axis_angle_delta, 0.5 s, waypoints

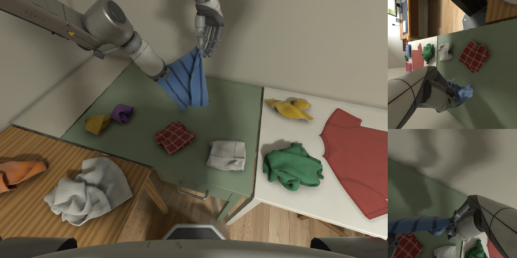R 661 -28 1103, -38 14 -92, 73 -56 -39, 0, tips 18 46 134, 26 55 136, 7 52 136, -11 51 131. L 657 129 1017, 68 -10 -73, 57 70 43, 0, tips 18 -45 134, 26 -53 135, 5 -51 135, -11 -52 132. Base. Head 0 53. Camera 131 1 1393, 59 0 -80, 0 -100 0

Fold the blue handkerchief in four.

right position: -0.8 -1.3 -0.9; rotation: -0.22 0.03 0.98 8.3; thumb: 0.5 3.8 -2.2; index: -0.8 -2.4 -1.2; middle: -0.2 -1.2 -0.7
left position: 0.7 0.7 1.8; rotation: 0.49 0.09 -0.87 18.3; thumb: 0.5 -3.9 -2.1; index: -0.7 2.2 -1.1; middle: 0.0 1.1 -0.7; ring: 0.0 0.0 0.0
base: 0.0 0.0 0.0
head: 0.1 0.0
